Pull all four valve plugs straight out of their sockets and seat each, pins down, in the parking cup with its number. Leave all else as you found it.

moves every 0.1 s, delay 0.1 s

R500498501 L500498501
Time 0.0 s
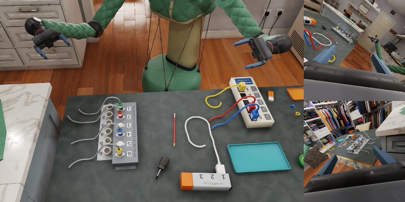C550 R393668465567511427426513434110e405726602 L600665455405507469468463587110e678728576

R500497501 L500497501
R500494501e500495498 L500493502e501494497
R500489502e501489499 L500488502e500489498
R500482502e501483499 L500483502e500483498
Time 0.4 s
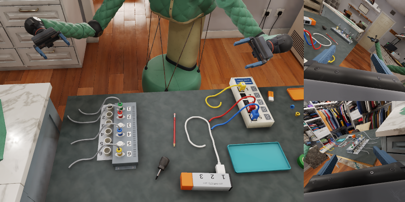C550 R393666465567511427426513434110e405724602 L600663455405507469468463587110e678726576

R500478502e500479498 L500479501e500480497
R500475501e500477497 L500475501e502477496
R500471501e499475496 L499470501e503475494
R500473501e499476497 L499473502e502476495
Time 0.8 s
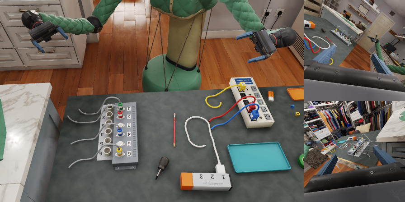C550 R393656465567511427426514434110e404714601 L600653455405507469468463587110e679717575

R500476502e500478498 L500476502e501478497
R500478502e500478498 L500478502e500479498
R500477501e500478498 L500477501e501478497
R499478501e500478498 L500478501e500478497
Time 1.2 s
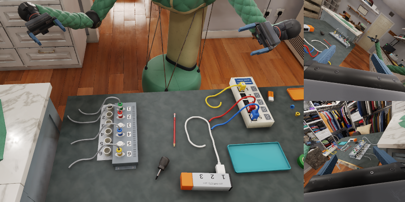C550 R393646465567511427426513434110e404705602 L600644455405507469468463587110e679708575

R500477501e501478498 L500477501e501478497
R500479502e501479498 L500478502e500479498
R500477502e500478498 L500476502e501478497
R499477501e500477498 L500477502e500478497
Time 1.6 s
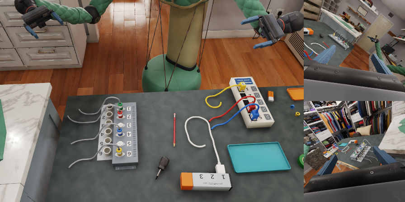C550 R393638465567511427426513434110e404696602 L600635455405507469468463587110e679699575

R500477501e500478497 L500477501e501478497
R500478501e501479498 L500478501e500479497
R500478502e501478498 L500478501e501478497
R500477502e500478498 L500477502e501478497
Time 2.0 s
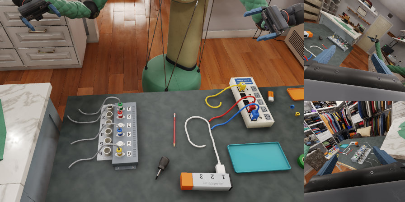C550 R393629465567511427426513434110e404688602 L600626455405507469468463587110e679690575

R500476502e500477498 L500476502e501478496
R500477502e500478497 L500477502e501478496
R500478501e501478497 L500477501e501478497
R500478501e501478498 L500477501e500478497
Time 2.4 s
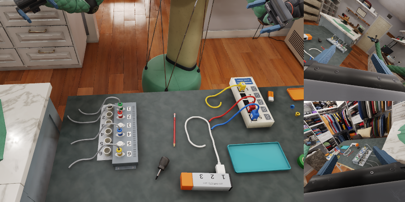C550 R393620465567511427426513434110e404679602 L600617455405507469468463587110e679681575

R500477501e500477498 L500477502e500478497
R499478502e500478498 L499478502e500478498
R500483502e502480499 L499483502e499480500
R500488502e502485499 L500488501e499485499
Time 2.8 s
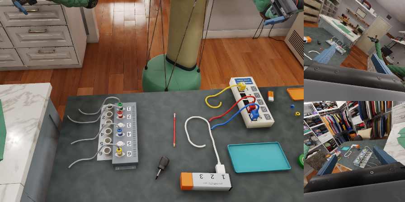C550 R393612465567511427426513434110e404670602 L600609455405507469468463587110e678672576

Re501492498 L500493501e500492498
hold
R500498501
hold
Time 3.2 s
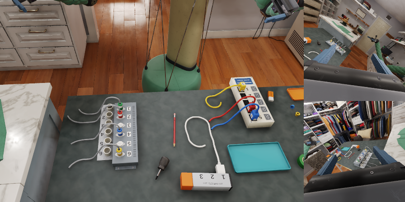C550 R393611465567511427426513434110e405668602 L600608455405507469468463587110e678670576

hold
L492503498499500498460
L482510492499501497460
L470518486499501495460
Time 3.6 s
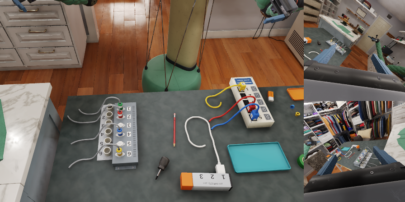C550 R393610465567511427426513434110e405668602 L596610453405509469468464588106e679670574

L463523481499501493460
L459525479498501492460
L460524479498501492467
L459525480498501492500
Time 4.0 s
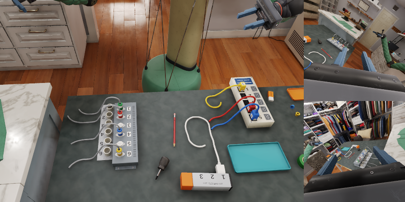C550 R393610465567511427426513434110e405668602 L580621444406518471466469589033e680668562

L460524480498500492500
L460524480498500492500
L459525479498501492500
L460526479498501492500
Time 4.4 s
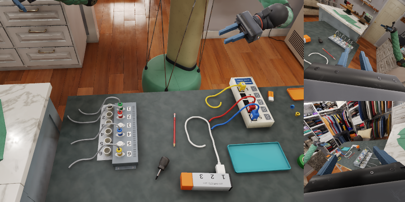C550 R393610465567511427426513434110e405668602 L563632435408527472465476590033e681664546

L460525479498501492500
L459525478498501492500
L459525479499500492500
L459525479498500492500
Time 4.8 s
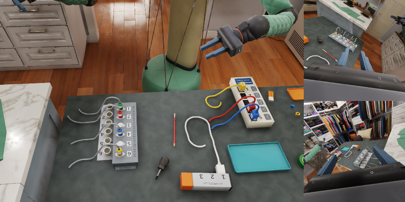C550 R393610465567511427426513434110e405668602 L546644425411537472464482591033e678661528

L460524479498501493500
L460525478498501493500
L460525479498501492500
L459525479498501492500
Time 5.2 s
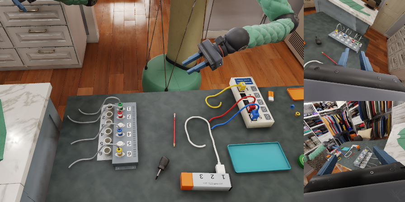C550 R393610465567511427426513434110e405668602 L529655416415545473464488592033e669659511

L460524478498501492500
L461524478499500492500e456511467
L461524479499500492500e453513470
L460525479498501492500e451513472
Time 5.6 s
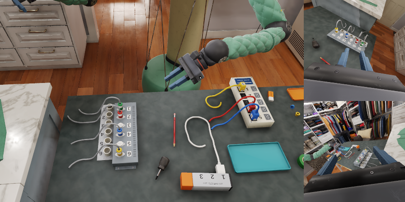C550 R393610465567511427426513434110e405668603 L512666407420554473464494593033e653663498

L461525479498501492500
L463526480498501493500
L465527482498500494500
L467528484
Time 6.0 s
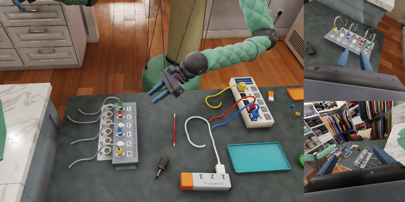C550 R393610465567511427426513434110e405668603 L496678398426561473465500594033e636667489

L471525485
L477522488500500500500
L483517492
L491509496
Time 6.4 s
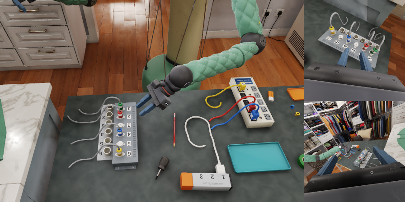C550 R393610465567511427426513434110e405668603 L486688392426561473465500594033e624670487

L496503500
R500498502 L500499501
hold
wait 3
L500497501
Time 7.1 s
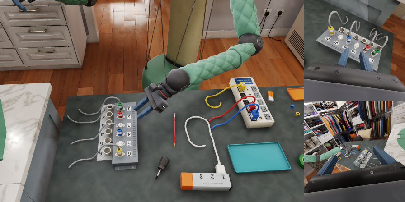C550 R393610465567511427426513434110e405668603 L485690392426561472465500594033e623671487

L500496502
hold
L501497502
hold
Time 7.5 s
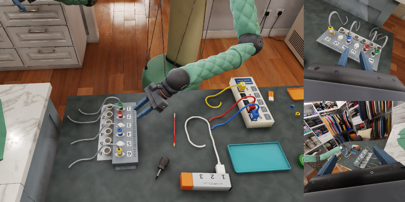C550 R393610465567511427426513434110e405668603 L485689392426561472465500594033e623671487

hold
L496499505501499497500
L493499509503497494500
L489499513505495490500
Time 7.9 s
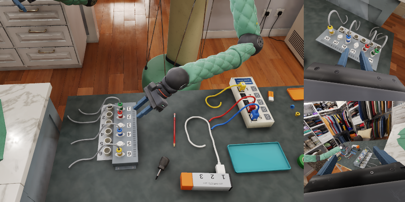C550 R393610465567511427426513434110e405668603 L484689393429565472464500593033e622670486

L487499516506493488500
L485500518506493486500
L486500518506493486500
L486502516507492485500e463501489
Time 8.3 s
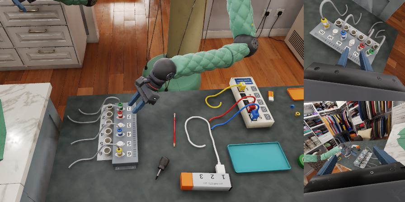C550 R393610465567511427426513434110e405668603 L478690400445579473454499589033e613670483

L486505512507493486500
L481510506505495491500
L479514501502497495500
L482516498
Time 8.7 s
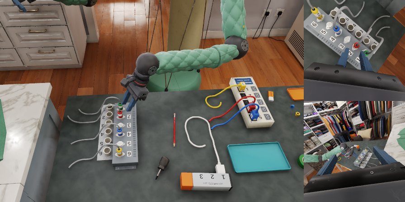C550 R393610465567511427426513434110e405668603 L471695402459588475447500585033e601671480

L487511496
L492507496
L496504498
L498501500
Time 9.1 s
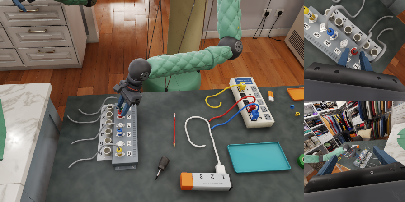C550 R393610465567511427426513434110e405668603 L467699401460588475447500585033e596671480

hold
hold
hold
L500498501500500500467
hold
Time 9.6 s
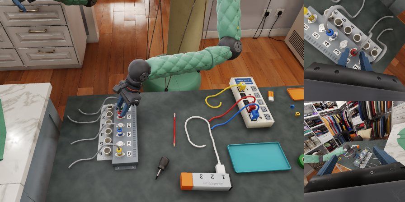C550 R393610465567511427426513434110e405668603 L467699401460588475447500585025e596671480

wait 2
L500497501
L501495502
L501492502
L501488502
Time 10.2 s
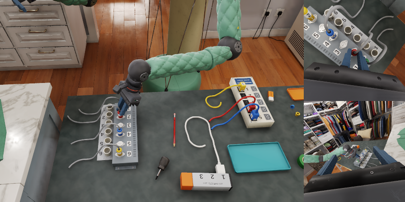C550 R393610465567511427426514434110e405668603 L467699401460588475447500585019e596671480

L500484501
L500478501
L500470501
L501469502
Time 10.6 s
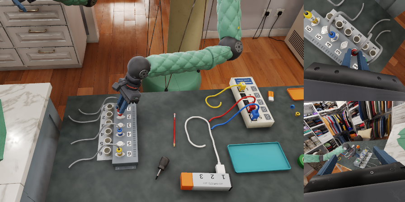C550 R393610465567511427426513434110e405668603 L467692401459588475447500585019e596669478

L498465504e488493492
L495458509e486493492
L490462520
L485473533
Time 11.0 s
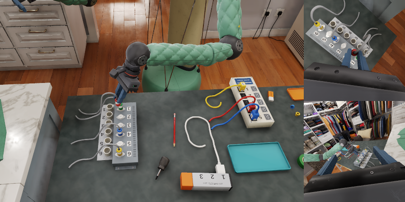C550 R393610465567511427426514434110e405668603 L465677404459588475447500585019e594666475

L481490543
L480503546
L484519534e487515515
L491534516e492515515
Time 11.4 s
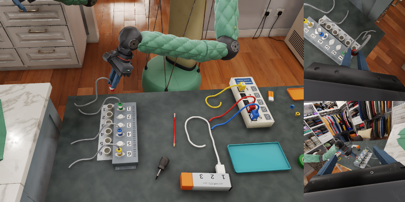C550 R393610465567511427426513434110e405668603 L457678421460588474447500585019e591671479

L494540501e493512512
L493537492
L492529488
L493524489
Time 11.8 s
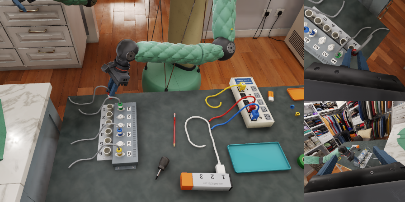C550 R393610465567511427426513434110e405668603 L454694418460588475447500585019e589674483

L495517493
L498511498
L500505501
hold
